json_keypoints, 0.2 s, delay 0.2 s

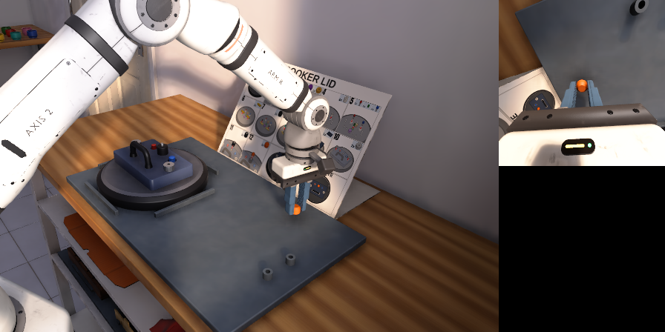R 608 -284 46, 0 0 -100, -84 55 0, 21. Base. Camera -113 -517 557, 79 38 -48, 45 -89 3
{"arm": {"points": [607.4, -284.0, 166.5, 624.7, -294.7, 46.4, 590.6, -272.4, 46.5]}, "base": [0.0, 0.0, 0.000]}

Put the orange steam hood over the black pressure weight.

{"arm": {"points": [608.8, -186.0, 211.1, 617.7, -190.6, 91.1, 600.8, -179.9, 91.1]}, "base": [0.1, 0.0, 0.000]}
